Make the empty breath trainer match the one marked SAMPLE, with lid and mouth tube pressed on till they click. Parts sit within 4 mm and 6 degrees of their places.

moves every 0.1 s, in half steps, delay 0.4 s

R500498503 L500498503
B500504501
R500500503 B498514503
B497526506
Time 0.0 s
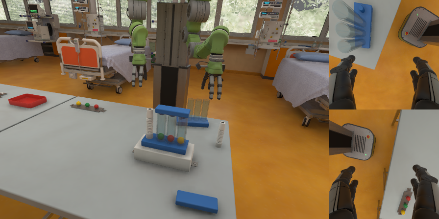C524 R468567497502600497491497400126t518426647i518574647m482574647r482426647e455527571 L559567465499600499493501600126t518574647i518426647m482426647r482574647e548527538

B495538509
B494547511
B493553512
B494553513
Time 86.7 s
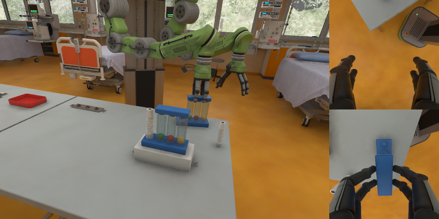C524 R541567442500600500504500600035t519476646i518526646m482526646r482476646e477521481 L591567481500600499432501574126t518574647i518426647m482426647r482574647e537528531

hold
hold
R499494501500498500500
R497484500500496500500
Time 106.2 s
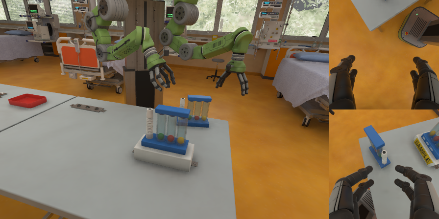C524 R505558455550581468446500416050t519467646i518533646m482533647r482467646e417534521 L591566481500600499432501574126t518574647i518426647m482426647r482574647e537528531

hold
hold
hold
hold
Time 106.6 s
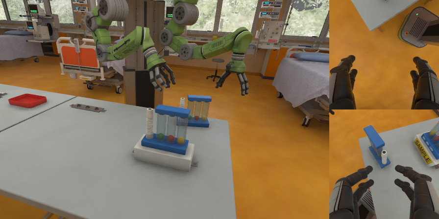C524 R505558455550581468446500416050t519467646i518533646m482533647r482467646e417534521 L591566481500600499432501574126t518574647i518426647m482426647r482574647e537528531

hold
hold
hold
hold
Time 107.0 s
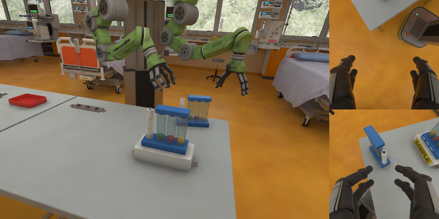C524 R505558455550581468446500416050t519467646i518533646m482533647r482467646e417534521 L591566481500600499432501574126t518574647i518426647m482426647r482574647e537528531

done
